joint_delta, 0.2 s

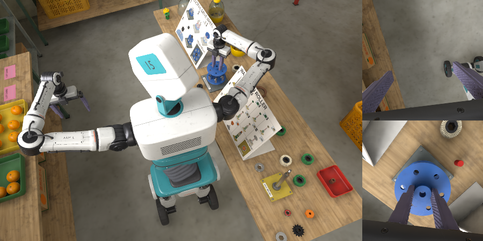R joints 104 59 -107 87 -82 86 -100, 499 -378 143, 0 0 -100, -80 -60 0, 36. L joints 3 110 4 108 111 -90 18, 356 455 240, 0 0 -100, 0 -100 0, 128. Torso joints 379. Base. Camera -511 79 1313, 51 -10 -85, -28 -96 -5

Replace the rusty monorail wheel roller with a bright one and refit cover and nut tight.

R490502499502495490497489 L503499498501499499500500 B500500500
